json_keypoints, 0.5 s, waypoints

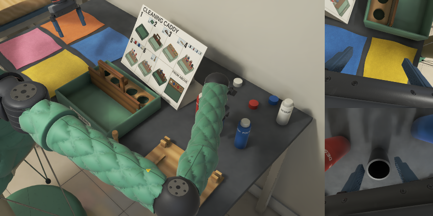R 516 -680 870, 1 -1 -100, -24 -97 0, 68. L 584 37 1025, -9 -39 -92, -98 22 0, 110. Base. Camera -372 -985 1929, 59 35 -72, 51 -86 0
{"right": {"points": [515.0, -679.2, 989.7, 526.2, -637.2, 869.5, 505.0, -722.3, 869.8]}, "left": {"points": [594.8, 84.0, 1134.8, 520.7, 51.3, 1025.0, 647.5, 22.7, 1024.9]}, "base": [0.0, 0.0, 0.000]}

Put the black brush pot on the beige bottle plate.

{"right": {"points": [515.0, -679.5, 989.7, 522.1, -652.5, 869.6, 508.5, -707.2, 869.7]}, "left": {"points": [595.0, 84.0, 1134.7, 520.9, 51.4, 1024.9, 647.7, 22.8, 1024.7]}}
